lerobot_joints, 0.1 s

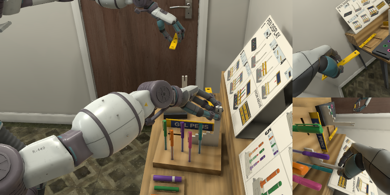R joints 80 45 -64 95 41 -31 -40, 906 -162 174, 83 -17 -53, 21 98 0, 7, tips 22 44 153, 30 72 155, 6 71 155. L joints 87 71 -69 92 79 -43 4, 788 474 178, 12 -3 -99, -95 30 -12, 21, tips 26 -67 146, 30 -109 154, 6 -107 155. Torso joints 482. Base. Camera 724 -938 769, -5 83 -56, 100 2 -6
{"right_j1.pos": 79.5, "right_j2.pos": 44.7, "right_j3.pos": -64.4, "right_j4.pos": 95.0, "right_j5.pos": 40.8, "right_j6.pos": -31.2, "right_j7.pos": -39.7, "right_grip.pos": 6, "right_thumb_x.pos": 21.7, "right_thumb_y.pos": 44.1, "right_thumb_z.pos": 153.3, "right_index_x.pos": 29.7, "right_index_y.pos": 71.9, "right_index_z.pos": 154.6, "right_middle_x.pos": 6.1, "right_middle_y.pos": 71.0, "right_middle_z.pos": 154.5, "left_j1.pos": 86.6, "left_j2.pos": 71.0, "left_j3.pos": -69.1, "left_j4.pos": 92.2, "left_j5.pos": 78.8, "left_j6.pos": -42.5, "left_j7.pos": 3.8, "left_grip.pos": 18, "left_thumb_x.pos": 26.1, "left_thumb_y.pos": -66.6, "left_thumb_z.pos": 146.1, "left_index_x.pos": 29.6, "left_index_y.pos": -109.5, "left_index_z.pos": 154.3, "left_middle_x.pos": 5.9, "left_middle_y.pos": -107.5, "left_middle_z.pos": 154.8, "t1.pos": 482.3, "forward.pos": 0.0, "left.pos": 0.0, "turn_left.pos": 0.0}

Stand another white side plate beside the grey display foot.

{"right_j1.pos": 79.5, "right_j2.pos": 44.7, "right_j3.pos": -64.4, "right_j4.pos": 95.0, "right_j5.pos": 40.8, "right_j6.pos": -31.2, "right_j7.pos": -39.7, "right_grip.pos": 0, "right_thumb_x.pos": 21.7, "right_thumb_y.pos": 48.5, "right_thumb_z.pos": 153.3, "right_index_x.pos": 29.7, "right_index_y.pos": 66.9, "right_index_z.pos": 154.6, "right_middle_x.pos": 6.1, "right_middle_y.pos": 66.1, "right_middle_z.pos": 154.5, "left_j1.pos": 86.6, "left_j2.pos": 71.0, "left_j3.pos": -69.1, "left_j4.pos": 92.3, "left_j5.pos": 78.8, "left_j6.pos": -42.5, "left_j7.pos": 3.8, "left_grip.pos": 6, "left_thumb_x.pos": 25.3, "left_thumb_y.pos": -78.2, "left_thumb_z.pos": 139.9, "left_index_x.pos": 29.7, "left_index_y.pos": -102.1, "left_index_z.pos": 154.4, "left_middle_x.pos": 6.5, "left_middle_y.pos": -100.1, "left_middle_z.pos": 153.7, "t1.pos": 482.3, "forward.pos": 0.0, "left.pos": 0.0, "turn_left.pos": 0.0}
